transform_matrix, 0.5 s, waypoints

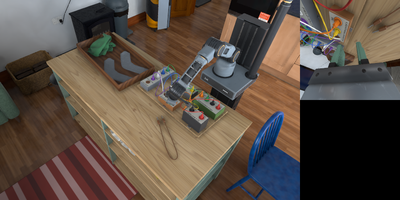R 593 -25 170, -22 -39 -90, 82 42 -38, 34. Base. Camera 1293 562 1171, -45 -50 -74, -75 66 1
matrix: -0.525 0.824 -0.216 0.593 0.820 0.420 -0.388 -0.025 -0.229 -0.381 -0.896 0.170; gripper: 0.034
base: 0.000 0.000 0.000

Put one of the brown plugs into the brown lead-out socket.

matrix: -0.975 0.148 -0.165 0.618 0.205 0.882 -0.424 -0.022 0.083 -0.447 -0.891 0.161
base: 0.000 0.000 -0.001
